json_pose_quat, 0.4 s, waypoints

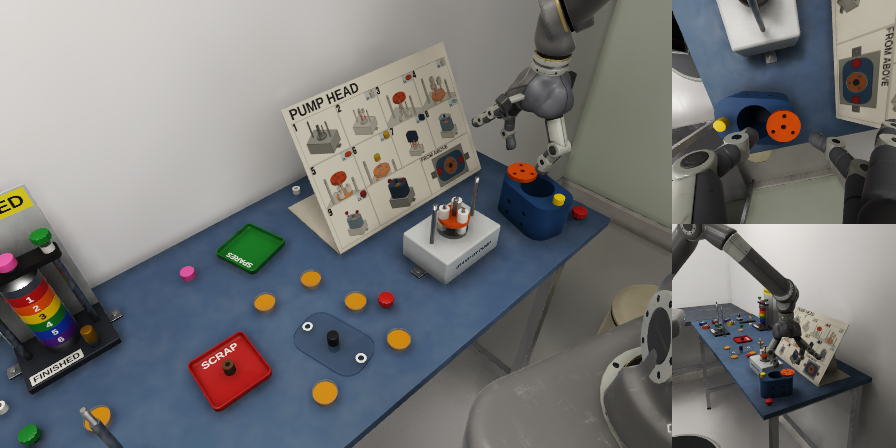R 601 -284 136, 3 0 -100, 100 3 3, 68, tips 0 -47 176, 30 123 159, 0 44 178, -30 125 157. Base. Camera -13 329 703, 70 -23 -68, -37 -92 -7
{"arm": {"position": [0.601, -0.284, 0.136], "rotation": [0.009, 0.695, 0.719, 0.011], "gripper": 0.068, "thumb": [0.000, -0.047, 0.176], "index": [0.030, 0.123, 0.159], "middle": [0.000, 0.044, 0.178], "ring": [-0.030, 0.125, 0.157]}, "base": [0.000, 0.000, 0.000]}

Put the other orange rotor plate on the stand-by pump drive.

{"arm": {"position": [0.602, -0.285, 0.102], "rotation": [0.014, 0.695, 0.719, 0.011], "gripper": 0.069, "thumb": [0.000, -0.047, 0.175], "index": [0.030, 0.125, 0.156], "middle": [0.000, 0.045, 0.178]}}
